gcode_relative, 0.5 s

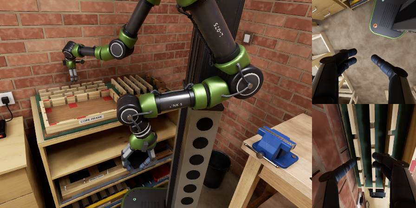R 598 -513 969, 5 -9 -99, -50 86 -10, 38, tips 0 -28 145, 12 27 147, -12 27 147. L 134 228 970, 20 3 -98, -97 -15 -21, 32, tips 0 25 145, 12 -24 146, -12 -24 146. Base. Camera 111 739 1513, -6 -87 -49, -100 2 7

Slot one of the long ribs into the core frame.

T1 G91 G1 X10.2 Y-18.0 Z-24.5 A0.0 B0.0 C0.0 S38.8
T2 G91 G1 X0.1 Y-0.3 Z0.0 A0.0 B0.0 C0.0 S32.4
